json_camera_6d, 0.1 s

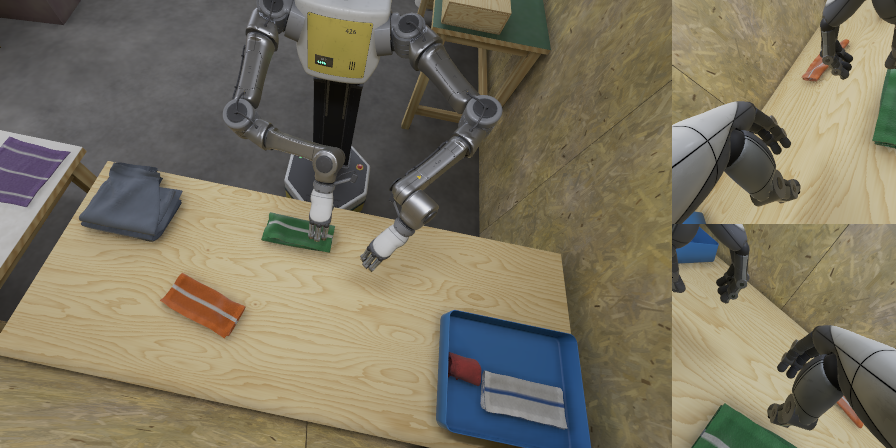R -45 14 1037, -11 47 88, -13 87 -48, 45, tips 14 20 134, 25 81 135, 6 81 135, -12 82 131. L 122 102 1011, -11 47 88, 74 -55 39, 45, tips 14 -20 134, 25 -81 135, 6 -81 135, -11 -82 131. Base. Camera 1150, 8 -42 -90
{"right": {"position": [-0.045, 0.014, 1.037], "rotation": [0.984, 0.172, 0.035, -0.134, 0.866, -0.482], "gripper": 0.045, "thumb": [0.014, 0.020, 0.134], "index": [0.025, 0.081, 0.135], "middle": [0.006, 0.081, 0.135], "ring": [-0.012, 0.082, 0.131]}, "left": {"position": [0.122, 0.102, 1.011], "rotation": [-0.668, -0.688, 0.283, 0.736, -0.553, 0.391], "gripper": 0.045, "thumb": [0.014, -0.020, 0.134], "index": [0.025, -0.081, 0.135], "middle": [0.006, -0.081, 0.135], "ring": [-0.011, -0.082, 0.131]}, "base": [0.000, 0.000, 0.000]}

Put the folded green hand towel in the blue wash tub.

{"right": {"position": [-0.064, 0.006, 1.050], "rotation": [0.986, 0.160, 0.041, -0.121, 0.870, -0.477], "gripper": 0.056, "thumb": [0.013, 0.013, 0.134], "index": [0.025, 0.088, 0.135], "middle": [0.006, 0.088, 0.135], "ring": [-0.012, 0.089, 0.131]}, "left": {"position": [0.106, 0.088, 1.027], "rotation": [-0.694, -0.668, 0.267, 0.711, -0.581, 0.396], "gripper": 0.055, "thumb": [0.013, -0.014, 0.134], "index": [0.025, -0.088, 0.135], "middle": [0.006, -0.088, 0.135], "ring": [-0.011, -0.088, 0.131]}, "base": [0.000, 0.000, 0.000]}
